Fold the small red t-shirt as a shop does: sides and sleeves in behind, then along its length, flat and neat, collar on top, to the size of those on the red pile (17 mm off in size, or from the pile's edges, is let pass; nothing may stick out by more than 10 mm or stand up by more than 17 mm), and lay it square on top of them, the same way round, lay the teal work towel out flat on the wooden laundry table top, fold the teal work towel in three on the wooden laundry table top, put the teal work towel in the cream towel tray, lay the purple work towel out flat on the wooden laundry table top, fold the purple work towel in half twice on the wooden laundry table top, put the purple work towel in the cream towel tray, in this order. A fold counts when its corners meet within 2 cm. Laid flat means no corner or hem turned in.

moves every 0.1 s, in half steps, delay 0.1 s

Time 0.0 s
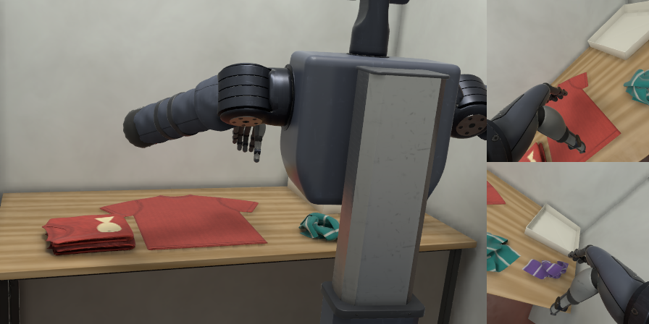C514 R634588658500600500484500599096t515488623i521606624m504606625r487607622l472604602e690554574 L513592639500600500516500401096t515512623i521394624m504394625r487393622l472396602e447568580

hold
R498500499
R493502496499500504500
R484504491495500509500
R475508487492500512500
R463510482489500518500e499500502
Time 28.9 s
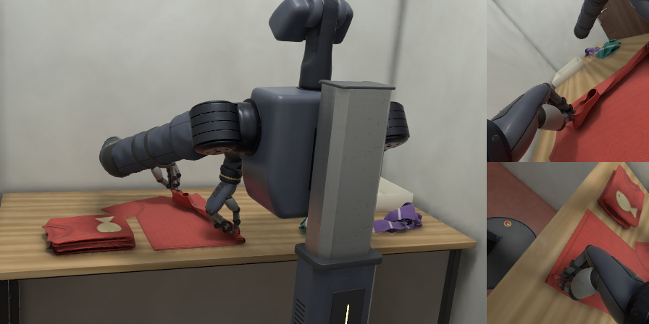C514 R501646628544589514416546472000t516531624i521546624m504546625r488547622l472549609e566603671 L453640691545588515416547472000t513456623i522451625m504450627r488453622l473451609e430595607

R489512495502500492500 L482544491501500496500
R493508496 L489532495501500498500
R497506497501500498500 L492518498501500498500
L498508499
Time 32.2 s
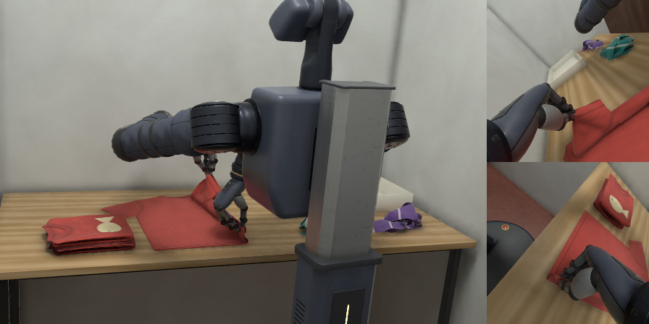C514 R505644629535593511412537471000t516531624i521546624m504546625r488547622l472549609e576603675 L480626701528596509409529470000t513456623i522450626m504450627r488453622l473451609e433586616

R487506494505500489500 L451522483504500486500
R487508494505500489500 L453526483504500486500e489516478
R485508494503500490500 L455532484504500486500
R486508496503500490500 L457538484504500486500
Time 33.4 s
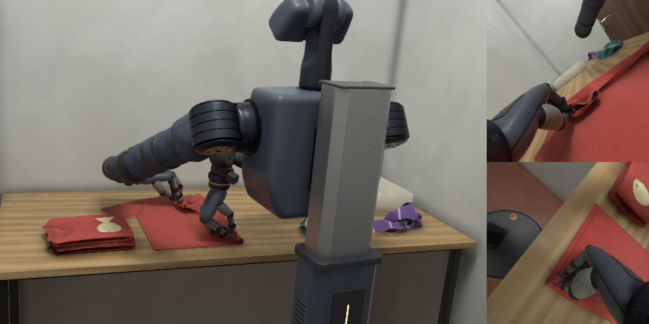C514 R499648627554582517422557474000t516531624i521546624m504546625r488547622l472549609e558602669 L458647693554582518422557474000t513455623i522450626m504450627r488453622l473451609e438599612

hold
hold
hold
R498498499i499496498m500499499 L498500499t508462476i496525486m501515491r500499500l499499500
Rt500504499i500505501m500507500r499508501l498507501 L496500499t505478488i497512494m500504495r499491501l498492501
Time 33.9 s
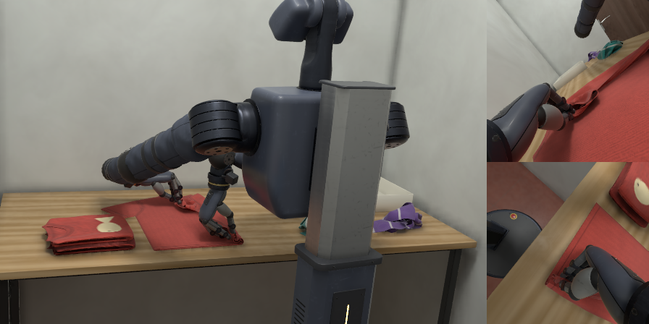C514 R499648627554582517422557474000t516531624i521546624m504546625r488547622l472549609e558602669 L458648693554582518422557474000t513455623i522450626m504450627r488453622l473451609e438599612

R494496498t500495500i500518502m500519501r499519501l499517501 L494500498t503506500i499489501m500487499r499483501l498483501
R495494496t500491501i500526502m500521501r499522500l500523500 L494500498t503523502i500480500m500481500r499474501l499480500
R493494496t500490501i500522500m500514500r501514499l502517499 L492500498t505527502i501479499m501484499r501483500l502482499
R492496498m500512499r501509499 L492500498t502521501i501485499m500487499r501491498l502490499
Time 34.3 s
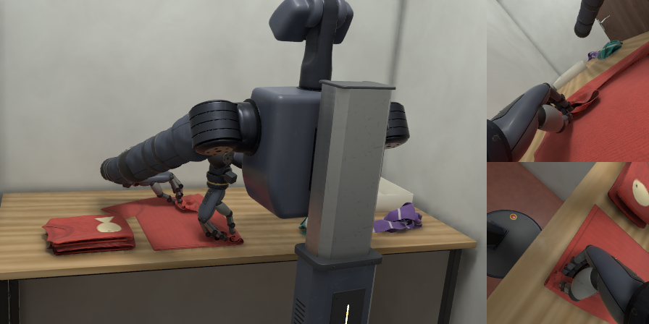C514 R498648627554582517422557474018t515527624i521560626m504561626r486564623l471565610e557601669 L457648692554582518422557474006t514461623i520441626m504439626r486436623l471436610e438599613

R494496498i500507500m500509500l501504500 L493500496i500495499m500494499l501495499
R494496498i500505500m500508500 L493504496t500510500r500499499
R492496498i500504500m500506501l500501500 L493504496t499510501i500501500l500499500
R492496498 L493502496
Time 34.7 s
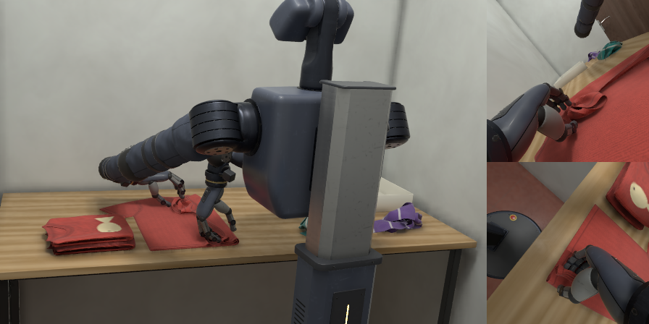C514 R497646626554582517422557474037t515521625i521573625m504573625r487573622l472575610e555601668 L455647692554582518422557474033t516476623i521427625m504428625r487427621l472425609e438598613

R492496498 L491502495t499506501i500499500r500502500l500502500
R490496497i500499500m500501500 L488504497t500495500i500502500m500502500r500504500l500505500
R490496497m500499500e487486501 L488502497t501486498i500506499m500504499
R492498498i500498500m500497500e489482503 L493500496t501482496i500509499m500505499
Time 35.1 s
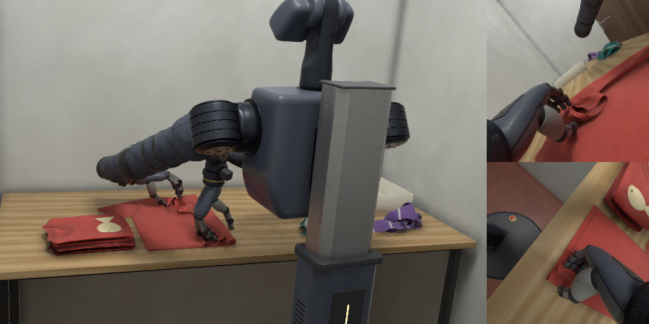C514 R495646625554582517422557474039t515521625i521574625m504576625r487573622l472575609e553599668 L453647691554582518422557474031t516474623i521428625m504429625r487430621l472428609e438598613

Rm500497500e493488502 L495498496t499507502i500498501m500498501r500497500l500496500
Lt499513503r500496500
R500500500m500499500
Lm500499500
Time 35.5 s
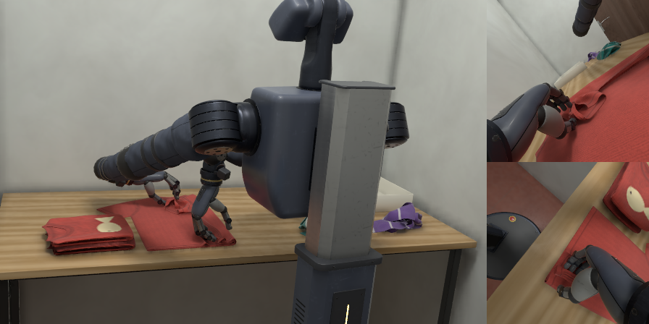C514 R494645625554582517422557474037t515521625i521572625m504573625r487573622l472575609e553598668 L452647691554582518422557474032t515475624i521429626m504428626r487428621l472426609e438597613

Lt500504500
L500502500t500505500
hold
R502496501 L500498500499500502500t499505501
R502494501499500504500 L500496500499500504500t499505501
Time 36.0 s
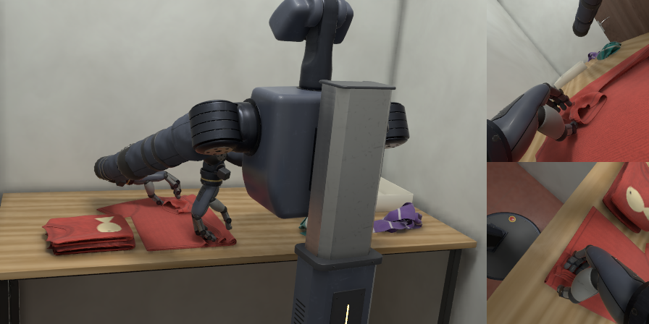C514 R494645625554582517422557474036t515521625i521572625m504573625r487573622l472575609e553598668 L453647691554582518422557474034t515477624i521428626m504428625r487427621l472425609e438597613

R500488500497500510500 L500490500498500508500t499505501
R502484501496500515500 L500484500496500514500
R504480501495500517500 L498480499494500515500t500502500
R504480501493500517500 L498478499494500515500t500498500
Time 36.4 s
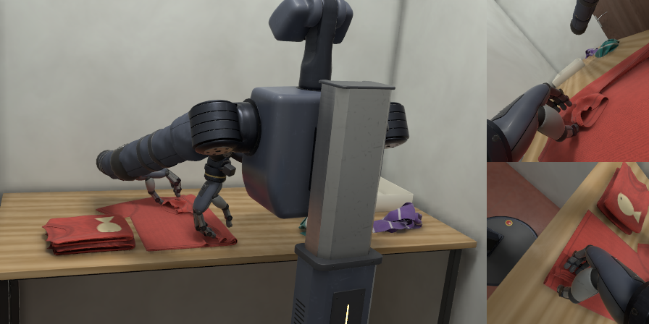C514 R494642625546588515417548473036t515521625i521572625m504573625r487573622l472575609e557598670 L452644691547587515417549473039t515482625i521428626m504428625r487427621l472425609e433596609

R500482500493500519500 L498478499496500515500e474478489
R498484499493500519500 L496480499496500515500t500497500
R497484497495500517500 L495482496496500515500
R495484496495500517500 L495480496496500515500
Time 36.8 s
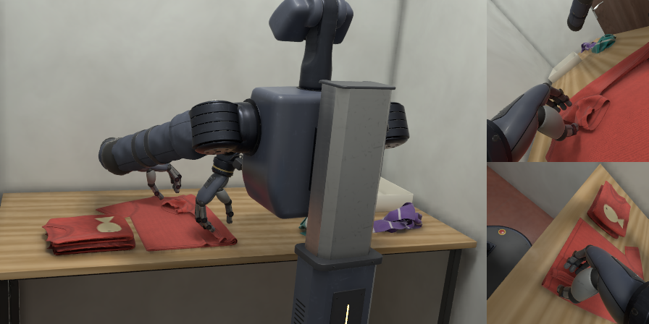C514 R494639625533594511411535471036t515521625i521572625m504573625r487573622l472575609e563599673 L451640691536593512412538471036t515479625i521428626m504428625r487427621l472425609e428592606

R493486496493500517500 L493480496494500515500
R493488496493500517500 L492482498494500513500
R495492496496500514500 L492486498497500512500
R497494497497500510500 L496490499498500508500
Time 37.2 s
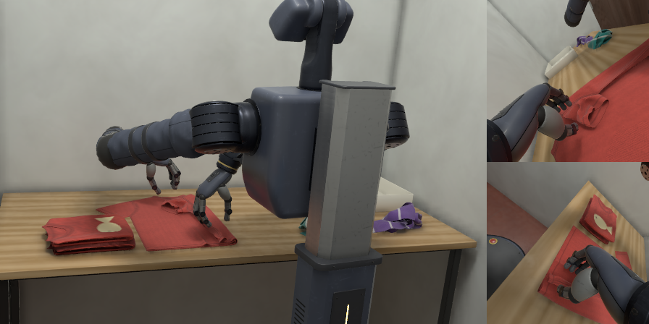C514 R492636624522597507407523470036t515521625i521572625m504573625r487573622l472575609e567601673 L449636690526596509409528470036t515479625i521428626m504428625r487427621l472425609e426588605

R497496497 L498496499499500504500
hold
L500500500
hold
Rt500503500i500498500m500497500r500497500l500498500 Lt500501500i500498500m500498500r500499500l500498500
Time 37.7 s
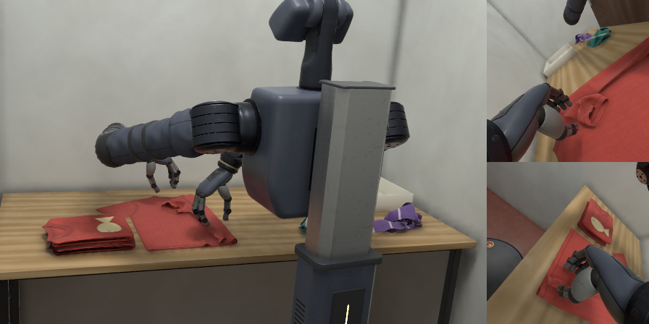C514 R491636624520598507407521470036t515521625i521572625m504573625r487573622l472575609e568601673 L448636690525597508408526470036t515479625i521428626m504428625r487427621l472425609e426588605

R504502501499500504500t500511500i500489500m500489500r500489500l500489500 L497498497499500502500t500502500r500498500
R509504505498500508500t500509498i500496499m500498499r500494500l500494500 L491498495
R515508506494500513500t500501500i500498500m500498500r500498500l500499500 L479498492499500504500
R521512508493500517500t500503500i500496500m500495500r500496500l500496500 L470498490498500506500
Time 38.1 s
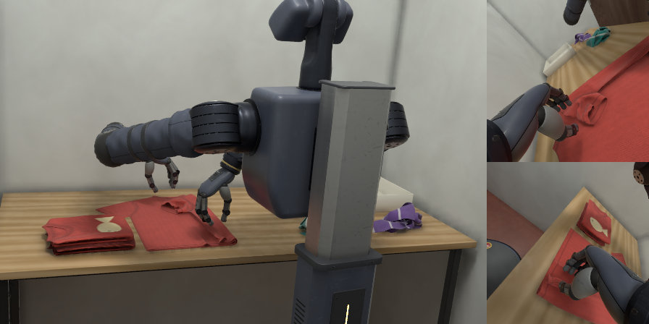C514 R493637624514599505406515469022t515529624i521566625m504568625r487566622l472568609e573603674 L446636689523597508408524470040t515481625i521426626m504426625r487425621l472423609e425587605

R522516510495500517500t500501501i500497501m500496501r500496500 L460498487498500506500
R522516510495500517500t500504500i500495500m500495500 L454496486496500507500
R521514508493500519500t500510498i500494499m500497499 L450496484495500509500
R522514510493500519500t502524491i500486495m500492497 L451496483497500510500
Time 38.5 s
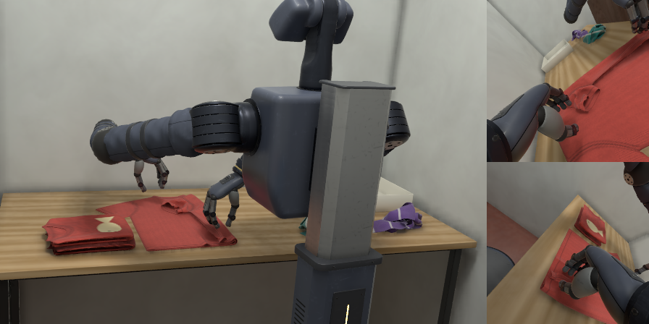C514 R496640626503600501405503469016t515531624i521562626m504562626r487562622l472563609e583607673 L438635686519598506407520469040t515481625i521426626m504426625r487425621l472423609e424586604

R519512507494500515500t500502500i500498500m500499500 L451498483498500508500
R513510506497500512500t499492503i500505502 L451496483498500508500
R507516504497500512500t499489504i500506502 L450496484497500510500
R503526503497500512500 L450496484497500510500
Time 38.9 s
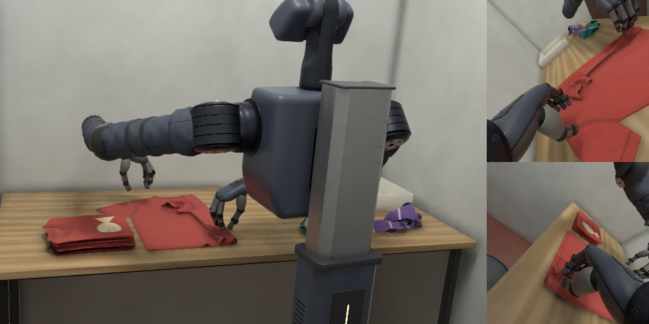C514 R499642628492600498405491469008t515536624i521559625m504560625r487562622l472563609e595610672 L427634682513599504406513469040t515481625i521426626m504426625r487425621l472423609e422583603

R501528502498500508500m500501500 L453496483496500507500e497480503
R500524500 L453496483496500507500
R500518500 L450496484497500510500
R500514500 L451498483497500510500
